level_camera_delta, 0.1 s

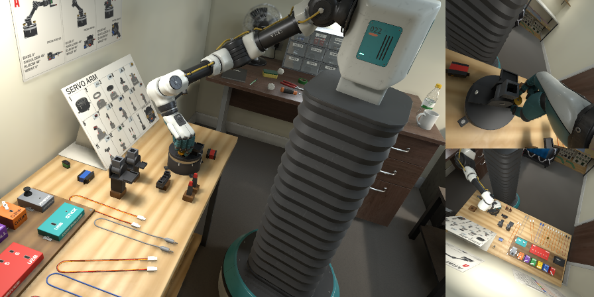R -29 662 957, 1 100 0, 82 -1 -57, 15, tips 16 26 124, 16 67 126, 7 45 69, -10 41 62, -21 41 56. Base. Camera 758, 10 55 83, 99 -17 0

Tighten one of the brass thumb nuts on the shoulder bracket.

R500500500500500500495t485505500i514496500m500500499r500500499l500500500
